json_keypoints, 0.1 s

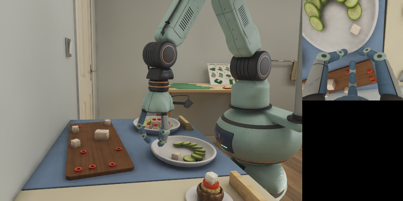R 398 193 67, 0 0 -100, 69 72 0, 31, tips 0 -23 146, 20 11 147, -21 12 146. Base. Camera 525 780 309, -17 -96 -20, -98 17 3
{"arm": {"points": [398.6, 193.0, 187.2, 380.8, 175.1, 67.2, 415.8, 211.9, 67.2], "thumb": [0.0, -23.1, 146.2], "index": [20.3, 11.3, 146.7], "middle": [-20.6, 12.0, 146.1]}, "base": [0.0, 0.0, 0.000]}

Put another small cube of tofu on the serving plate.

{"arm": {"points": [446.4, 174.7, 187.0, 429.1, 156.8, 66.9, 465.1, 192.6, 67.1], "thumb": [0.0, -22.8, 146.2], "index": [20.7, 11.3, 146.7], "middle": [-20.5, 11.8, 146.0]}}
